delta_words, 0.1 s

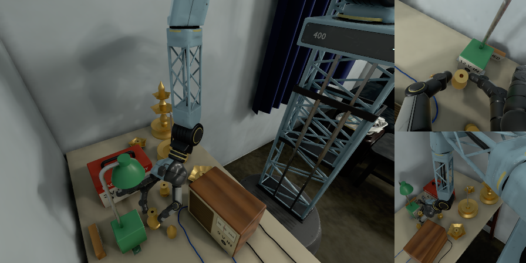R -116 579 332, -36 67 -65, -90 -7 42, 36, tips 0 -31 176, 30 122 160, 0 29 178, -30 124 158. Camera 1415, 2 61 80, 100 -4 0

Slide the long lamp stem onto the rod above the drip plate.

R down 4 tipaway 0 close 7t500505500i500503497m500496500r500501499
